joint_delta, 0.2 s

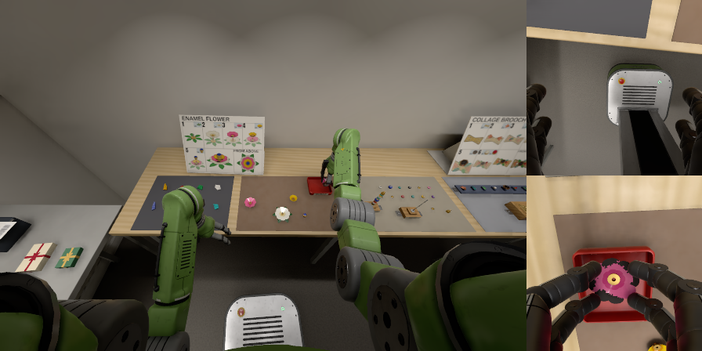R joints 16 28 31 43 134 128 -57, 610 -351 63, 0 0 -100, -100 9 0, 24, tips 19 -19 147, 18 21 147, -18 21 147, -18 -23 147. L joints -3 -56 84 87 116 153 -151, 344 181 104, 0 0 -100, 0 -100 0, 126, tips 18 74 147, 18 -74 147, -18 -74 147, -18 74 147. Torso joints 763. Base. Camera 109 -6 742, 63 -4 -78, -6 -100 0

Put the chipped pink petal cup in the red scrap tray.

R477491507504493510506485t500506498i500491498m500491497r500510497 L499500500500500500500500 B500500500
